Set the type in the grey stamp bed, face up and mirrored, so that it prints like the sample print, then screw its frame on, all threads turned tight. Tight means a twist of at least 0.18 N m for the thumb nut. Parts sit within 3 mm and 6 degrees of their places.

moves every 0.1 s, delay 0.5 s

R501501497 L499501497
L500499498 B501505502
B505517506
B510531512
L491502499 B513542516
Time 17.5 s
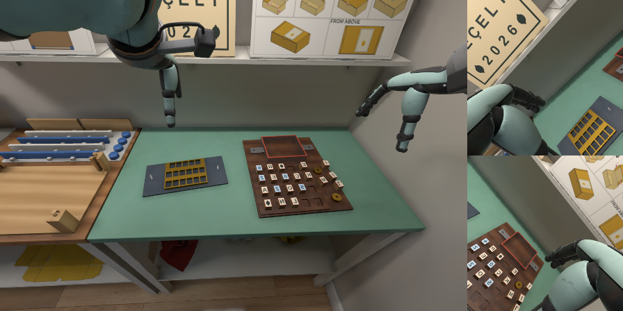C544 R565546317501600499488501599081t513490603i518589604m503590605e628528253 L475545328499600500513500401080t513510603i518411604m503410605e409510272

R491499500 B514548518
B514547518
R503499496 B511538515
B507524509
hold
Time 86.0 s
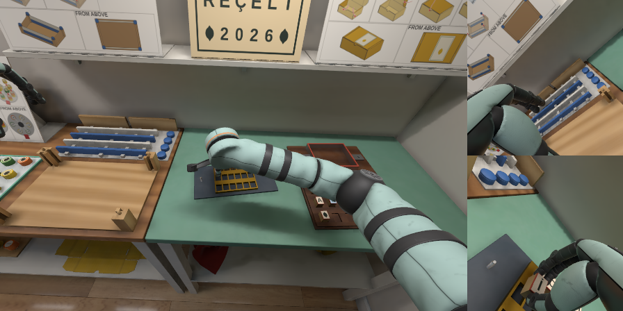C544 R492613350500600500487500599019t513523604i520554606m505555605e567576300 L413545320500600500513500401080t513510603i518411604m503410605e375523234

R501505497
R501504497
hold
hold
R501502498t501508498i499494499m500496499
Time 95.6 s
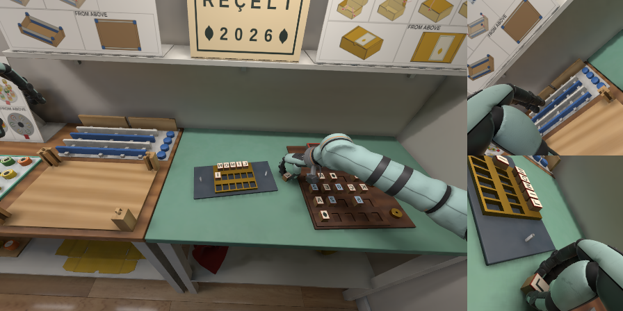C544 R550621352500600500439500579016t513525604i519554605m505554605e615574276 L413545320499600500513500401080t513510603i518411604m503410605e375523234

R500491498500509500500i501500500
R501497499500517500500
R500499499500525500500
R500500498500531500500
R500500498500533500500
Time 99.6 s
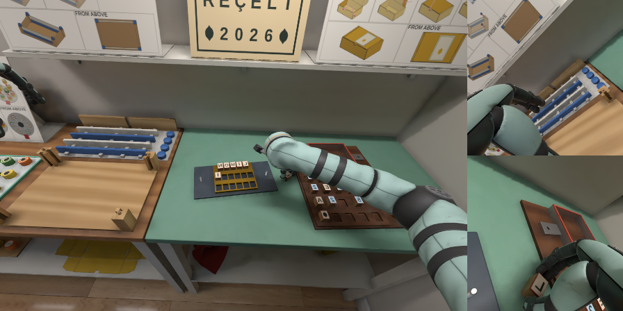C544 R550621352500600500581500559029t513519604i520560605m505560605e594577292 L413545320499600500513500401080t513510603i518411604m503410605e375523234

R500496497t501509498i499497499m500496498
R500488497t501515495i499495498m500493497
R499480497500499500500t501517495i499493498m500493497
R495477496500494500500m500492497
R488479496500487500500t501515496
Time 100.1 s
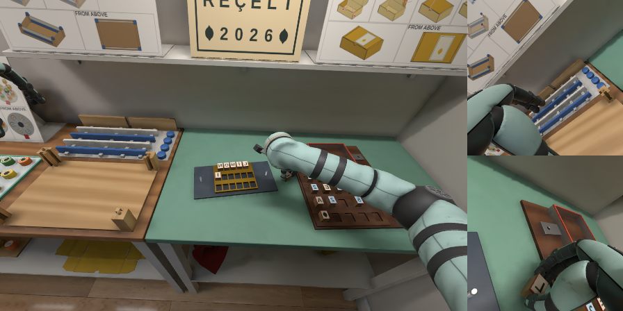C544 R550621352500600500581500559022t513522605i521556605m505556606e594577292 L413545320499600500513500401080t513510603i518411604m503410605e375523234

R474488496500480500500m499492497
R459496496500475501500
R449500495500474501500
R445501495500473500500
R444502495500473500500
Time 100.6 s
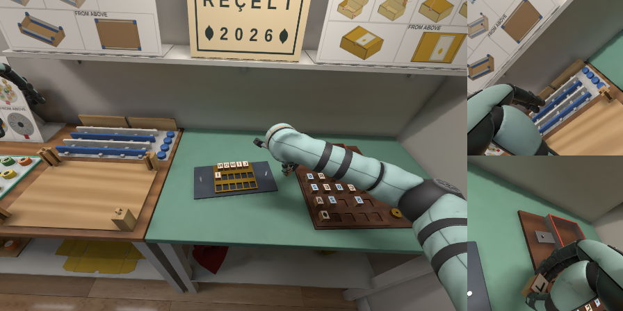C544 R549613352500600500576500565019t513524604i520556605m506555605e594573293 L413545320499600500513500401080t513510603i518411604m503410605e375523234

R446502495500473501500
R449501495500473501500
R455501495500473501500
R464501495501477501500
R474500496501483501500
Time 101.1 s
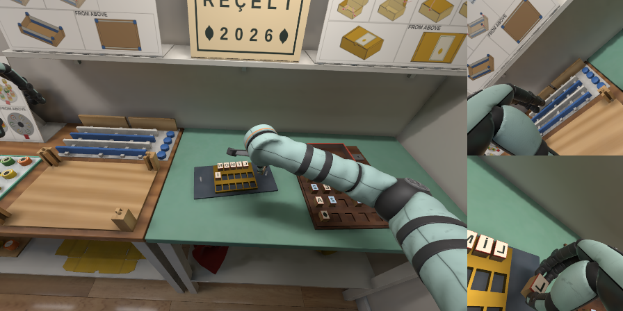C544 R524612352501600500538500592019t513524604i520556605m505555605e586576296 L413545320499600500513500401080t513510603i518411604m503410605e375523234

R486500497500490501500
hold
hold
hold
hold
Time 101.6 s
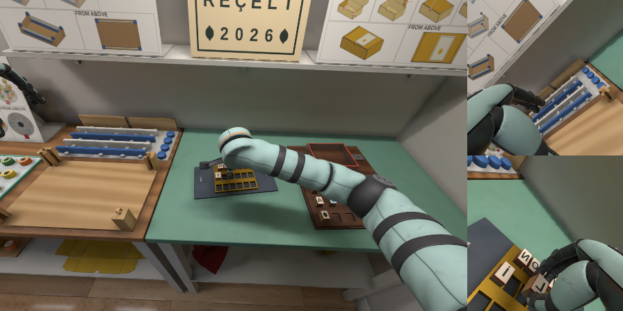C544 R500612351501600500492500600019t513524604i520556605m505555605e573578299 L413545320499600500513500401080t513510603i518411604m503410605e375523234

hold
R501500497
hold
R502500497
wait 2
R500508498500497500500t500515495
R500516498500494500500
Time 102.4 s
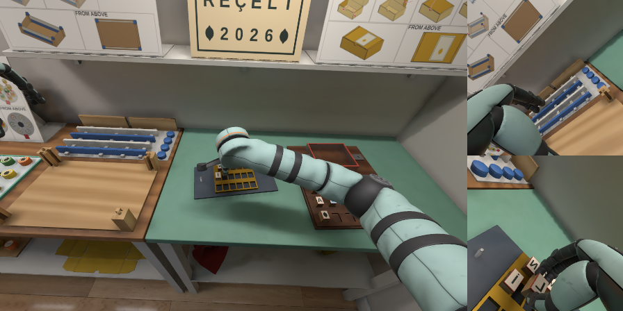C544 R498612350500600500487500599019t513524604i520556605m505555605e572578299 L413545320500600500513500401080t513510603i518411604m503410605e375523234

R500513498
R501506498
R501504498
R501505498
R501504497
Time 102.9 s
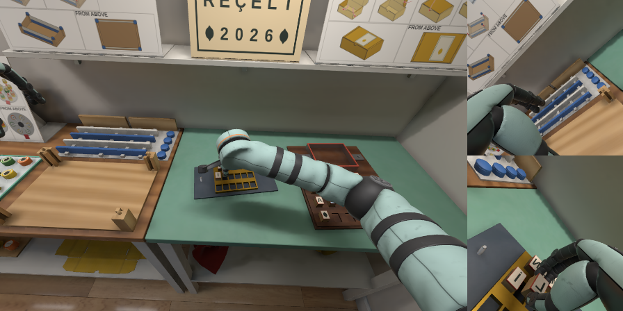C544 R498615351500600500484500599019t513524604i520556605m505555605e572579299 L413545320500600500513500401080t513510603i518411604m503410605e375523234

hold
hold
Rt500511497i500495499m500494498
R501502498t500504499i500498499m500498499
Rt500499500i500501500m500501500
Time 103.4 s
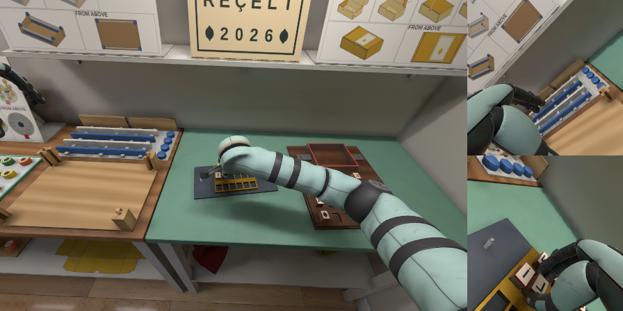C544 R497619351500600500482500598019t512524604i520556605m505555605e573581298 L413545320500600500513500401080t513510603i518411604m503410605e375523234

R501501498t500499500i500502500m500502500
R501500498t500499500i500502500m500503500
R501499498t500498500i500503500m500504500
R501497498i500502500
R501494497m500504501
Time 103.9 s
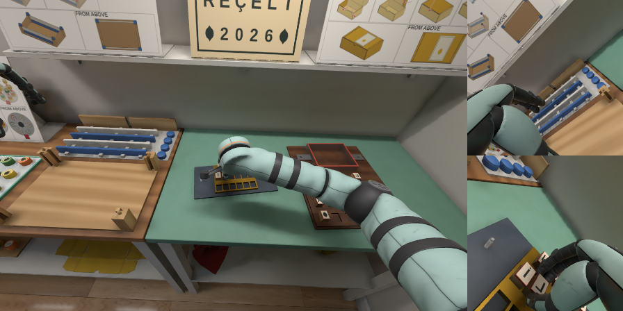C544 R497619351500600501482499598020t512523604i520556605m505555605e573581298 L413545320500600500513500401080t513510603i518411604m503410605e375523234

R501489497t500499500m500503501
R503485497t500499500m500501500
R514489496t500499500e506492502
R527495494500501500500t500499500
R541498492500502500500
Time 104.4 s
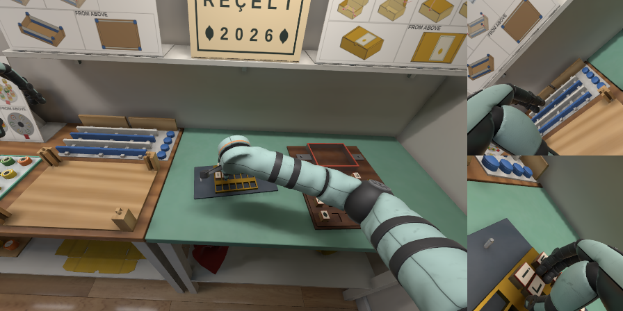C544 R497618351500600500482500598026t512520604i520560605m505559605e573581297 L413545320500600500513500401080t513510603i518411604m503410605e375523234

R550500491499503500500i500501500
R553501491499503500500
R554501491499503500500
R554501491499504500500
R554501491500504500500
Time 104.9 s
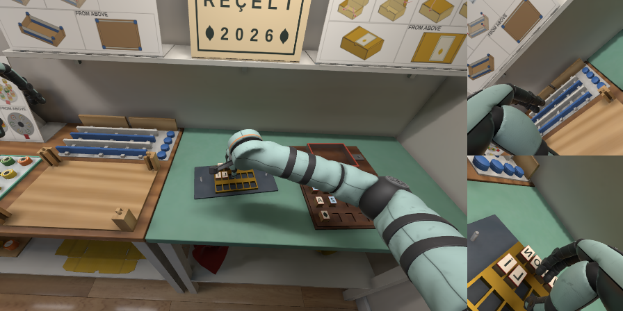C544 R506613349500600501482499598028t512519604i520560605m505560605e579578298 L413545320500600500513500401080t513510603i518411604m503410605e375523234

R554501491500503500500
R554501491499503499500
R554501491499503499500
R553501492500503500500
R551500492500503500500
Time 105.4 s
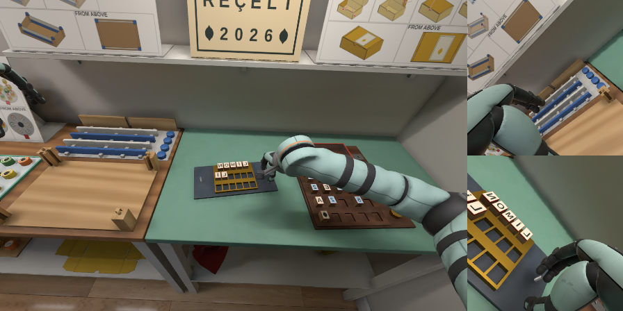C544 R534613345500600500488500599029t512519604i520561605m505560605e603575287 L413545320500600500513500401080t513510603i518411604m503410605e375523234

R547500492500504500500
R539501493
R530501494500502500500
R517500496
R506500498500501499500
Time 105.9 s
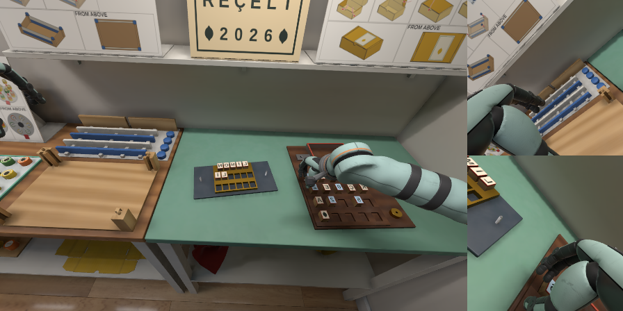C544 R563613341500600500493500600029t512519604i520561605m505560605e623566269 L413545320500600500513500401080t513510603i518411604m503410605e375523234

hold
hold
R501508498
R501514497
R501514498
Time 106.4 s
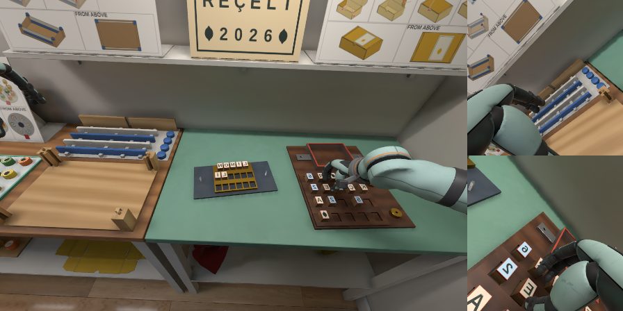C544 R578613339500600500497500600029t512519604i520561605m505560605e630555258 L413545320499600500513500401080t513510603i518411604m503410605e375523234

R501510498
R501505498
hold
Rm500501501
hold
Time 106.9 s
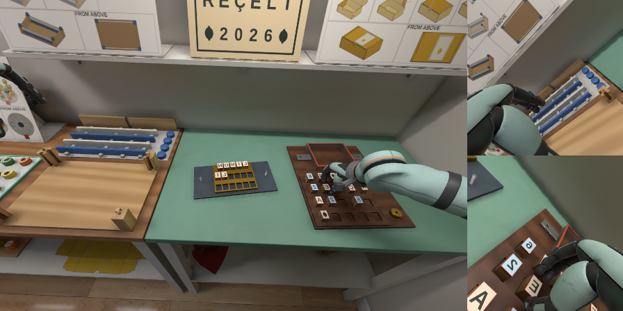C544 R578617339500600500497500600029t512519604i520561605m505560605e630557258 L413545320499600500513500401080t513510603i518411604m503410605e375523234

hold
R502502498t500504500i500497500m500497500
Rt500505500i500496500m500495500
R501502499m500495500
Rt500504500i500496500m500495500
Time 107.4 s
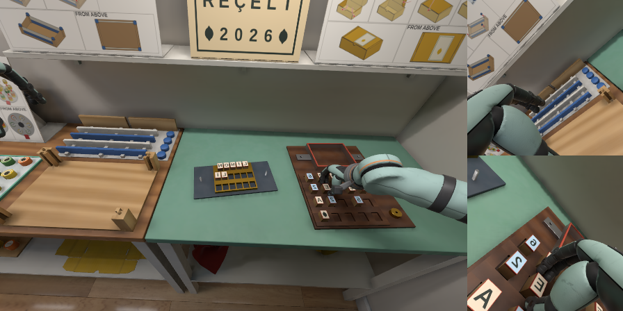C544 R578619339500600500497500600029t512519604i520561605m505560605e630559258 L413545320499600500513500401080t513510603i518411604m503410605e375523234

R501499498t500499500i500496500m501500500
R501497498t501503499i499500500m500498499
R502489498t501510497i499498499m500496498
R500482498t502516495i499496498m499493497
R494482499t501516495i499493498m499492497
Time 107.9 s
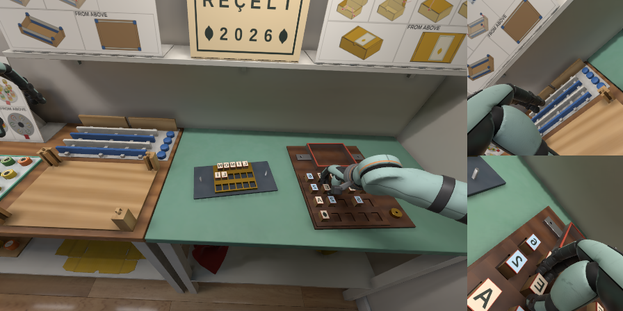C544 R578619339500600500497500600022t512522605i520557605m505556605e630559258 L413545320499600500513500401080t513510603i518411604m503410605e375523234

R485486501t501515496
R471493503500499501500t501514496m500492497
R459499505500498501500
R452501507501498500500
R448501507501498500500
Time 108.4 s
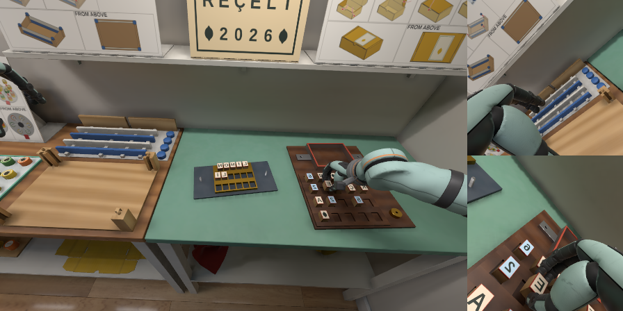C544 R577614339500600500497500600019t513524604i520557605m505555605e630557258 L413545320499600500513500401080t513510603i518411604m503410605e375523234

R447501507500498500500
R447501506500498500500
R447501506501498500500
R447500506501498501500
R448501506500498501500
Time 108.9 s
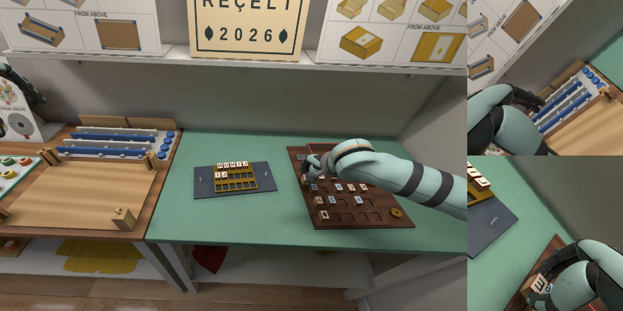C544 R558612342500600500495500600019t513524604i519556605m505555605e623565269 L413545320499600500513500401080t513510603i518411604m503410605e375523234

R448501506500498500500
R452501505501498500500
R457501504501498501500
R466501503500498501500
R476500502
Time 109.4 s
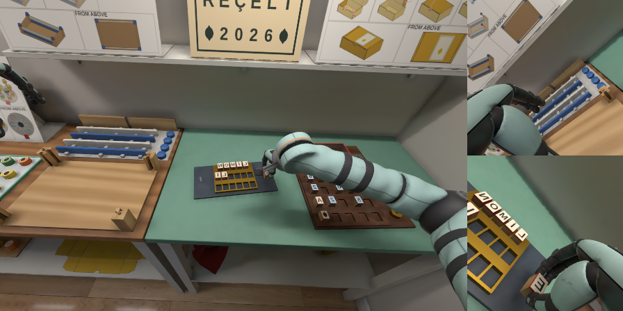C544 R528612347500600500491500600019t513524604i519556605m505555605e602575288 L413545320499600500513500401080t513510603i518411604m503410605e375523234

R488500500e481498505
hold
Rt500514496
hold
R501501498500499500500
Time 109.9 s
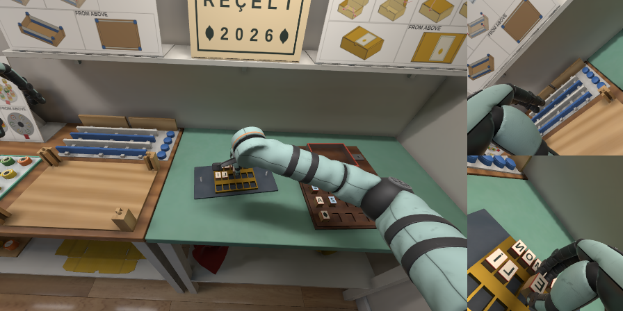C544 R505613351501600500487501599019t513524604i519556605m505555605e580578297 L413545320499600500513500401080t513510603i518411604m503410605e375523234

R501508498500495500500
R502515498500492500500
R502512498
R501506497500498501500
R500505497
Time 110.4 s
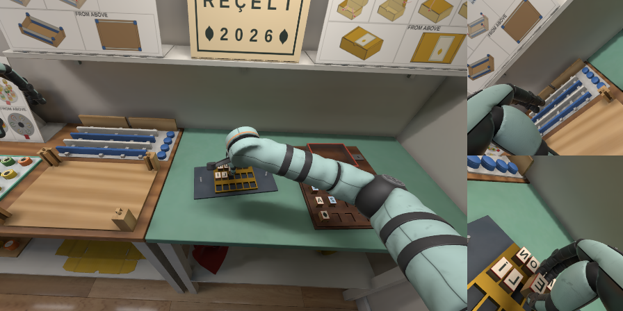C544 R503613351500600500487500599019t512524604i519556605m505555605e577577298 L413545320499600500513500401080t513510603i518411604m503410605e375523234

R501506497
hold
R501501498
hold
hold
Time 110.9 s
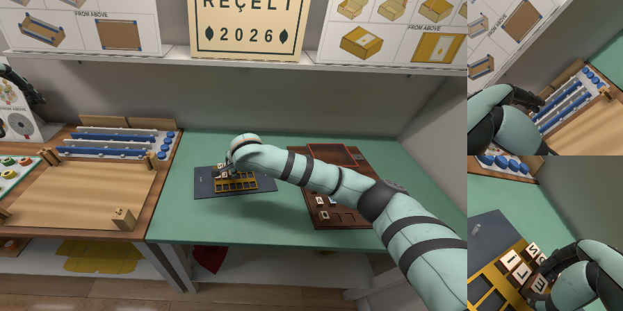C544 R503618351500600500479500598019t512524604i519556605m505555605e578579297 L413545320500600500513500401080t513510603i518411604m503410605e375523234

R501502498t500511497i500495499m500494498
Rt500504499i500498499m500498499
Rt500499500i500501500m500501500
R501501498t500499500i500502500m500502500
Rt500499500i500502500m500503500
R501500498t500498500i500503500m500503500
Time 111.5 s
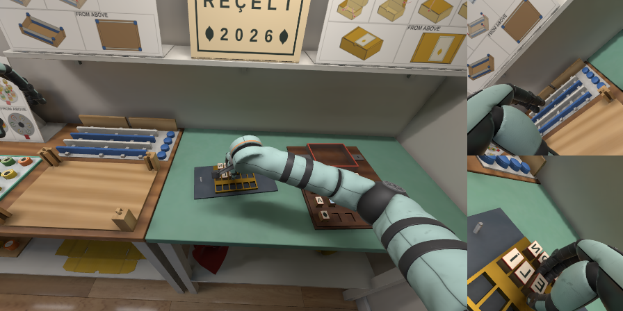C544 R503619352500600500479500598019t512524604i519556605m505555605e579580297 L413545320500600500513500401080t513510603i518411604m503410605e375523234

R501497498i500501500m500504501
R501493498m500504501
R501489497t500499500i500499500m500503501
R503486497t500499500i500500501
R514489496500501500500
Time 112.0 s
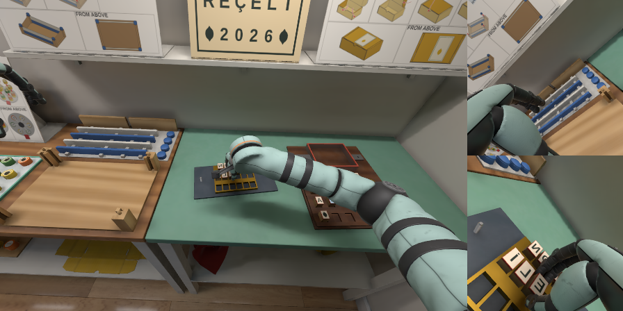C544 R503619352500600500479500598023t512521604i520558605m505556604e578580297 L413545320500600500513500401080t513510603i518411604m503410605e375523234

R528494494500502500500t501499500i500501500
R542499493500502500500
R551501492500503500500
R554501492499503500500
R555501492499503500500
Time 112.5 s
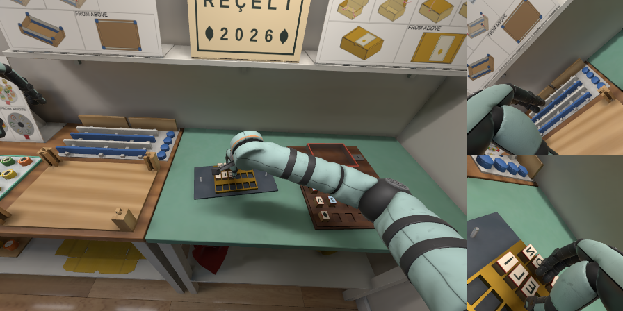C544 R504615351500600500479500598027t512520604i520559605m505560606e579578297 L413545320500600500513500401080t513510603i518411604m503410605e375523234

R555500492500503500500
R555500492500503499500
R555501492499504499500
R555501492499504500500
R555501492500503500500
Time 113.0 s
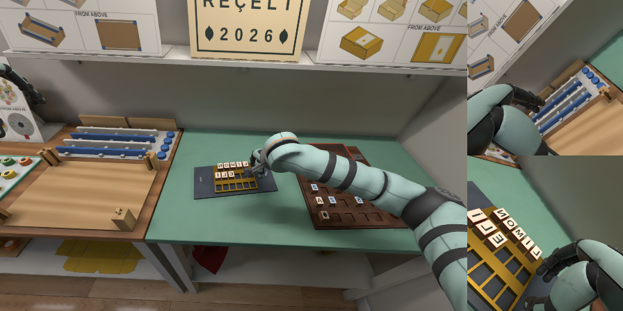C544 R529613348500600500483500599029t513519604i520560605m505560606e603575286 L413545320500600500513500401080t513510603i518411604m503410605e375523234

R555501491500503500500
R555501491500504500500e516481479
R555501492500504500500
R553500492500503500500
R549500492500503500500
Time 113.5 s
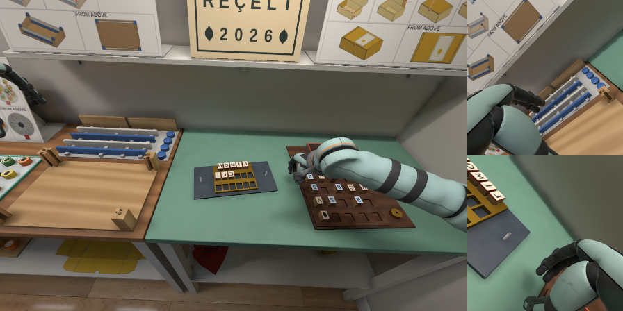C544 R556613345500600500489500599029t513519604i520560605m505560606e620568273 L413545320500600500513500401080t513510603i518411604m503410605e375523234

R541500493500503500500
R531500494500503499500
R518500496501502499500
hold
hold
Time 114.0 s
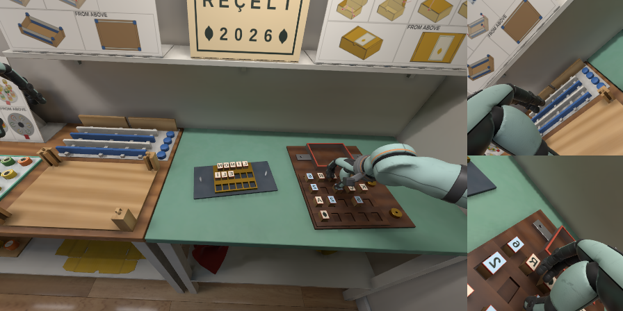C544 R585614341500600500494500600029t513519604i520560605m505560606e631551255 L413545320500600500513500401080t513510603i518411604m503410605e375523234

R501500497
R501501497
R501508497
R501514497
R501514497
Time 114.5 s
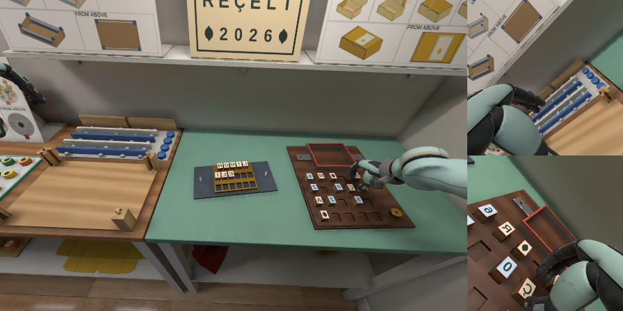C544 R598614339500600500497500600029t513519604i520560605m505560606e632543250 L413545320499600500513500401080t513510603i518411604m503410605e375523234

R501510497
R501505497
hold
hold
hold
hold
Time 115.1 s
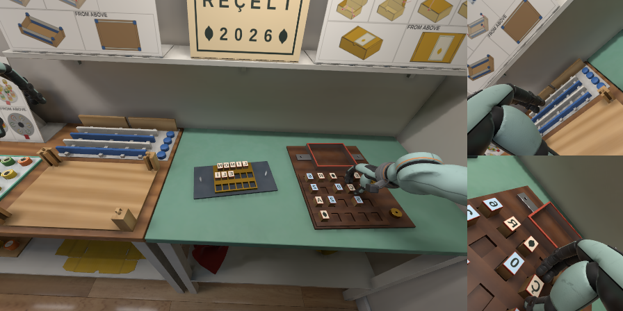C544 R598618339500600500497500600029t513519604i520560605m505560606e633547250 L413545320499600500513500401080t513510603i518411604m503410605e375523234

R502501498t500504500i500496500m500494499
hold
Rt500504500i500496500
R501500498t500503500i500496500m500501500
R501499498t500499500i500501500m500500501
R501497497t500506499i500498499m500497499
R502489497t501512497i499495499m500493498
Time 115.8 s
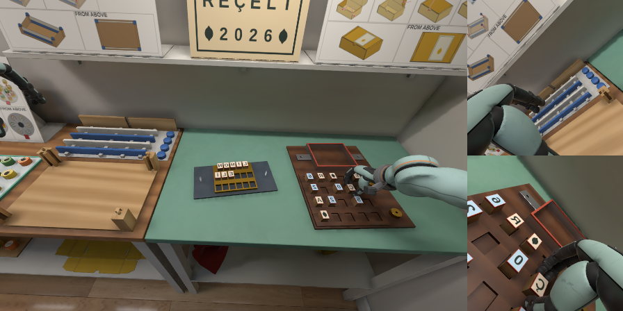C544 R598620339500600500497500600023t513521604i520557605m505557605e633548251 L413545320499600500513500401080t513510603i518411604m503410605e375523234

R501482498t501516495i499493498m500492497
R494481498500500500500
R484485499t501515496i499492498m499492497
R471492502500499500500
R459498505501498501500
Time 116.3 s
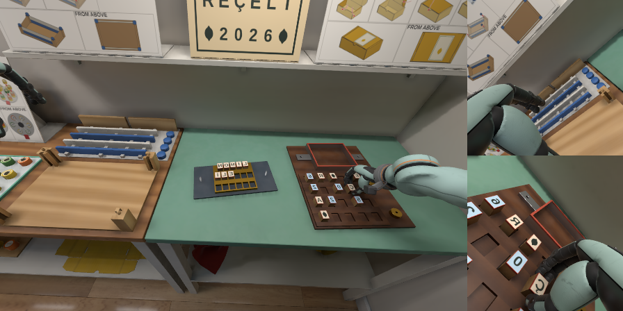C544 R597619339500600500497500600021t513522604i520556605m505556605e633548251 L413545320499600500513500401080t513510603i518411604m503410605e375523234

R450501506501498501500
R447502506
R446501506500499500500
R446500505500498500500
R446500505501498500500
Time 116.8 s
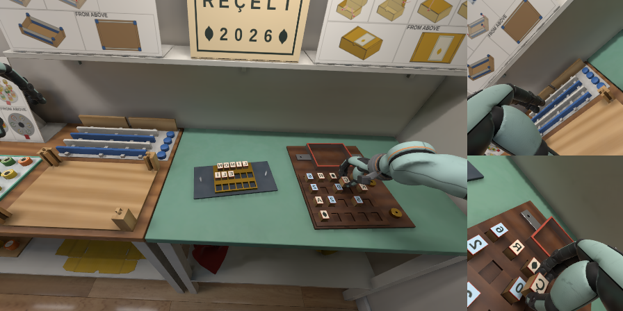C544 R588611341500600500496500600019t513524604i519556605m505555605e632547253 L413545320499600500513500401080t513510603i518411604m503410605e375523234

R446501506501498500500
R446501506
R446501506500498500500
R446501505
R447500505501498501500
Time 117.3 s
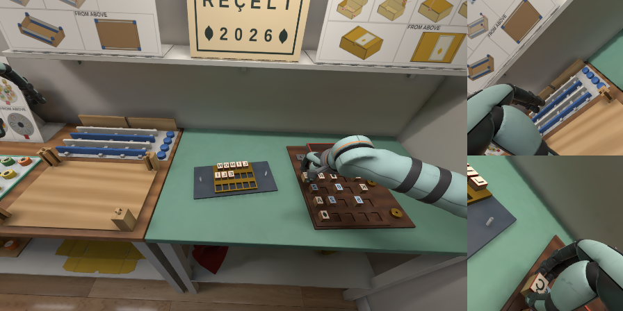C544 R558612345500600500493500600019t513524604i519556605m505555605e622564270 L413545320499600500513500401080t513510603i518411604m503410605e375523234

R451500505
R456501504500498500500
R465501502
R475501501
R487500500
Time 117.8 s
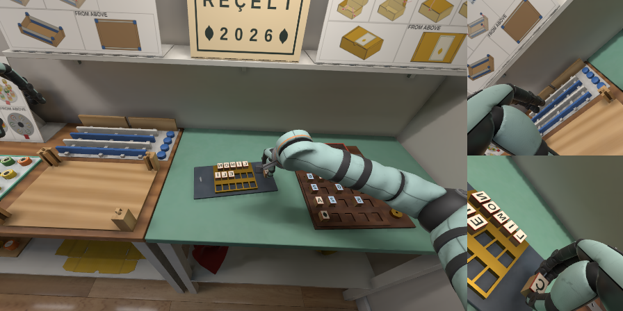C544 R528612349500600500490500599019t513524604i519556605m505555605e601574288 L413545320499600500513500401080t513510603i518411604m503410605e375523234

hold
hold
hold
R501509498501498500500
R501516498500496500500
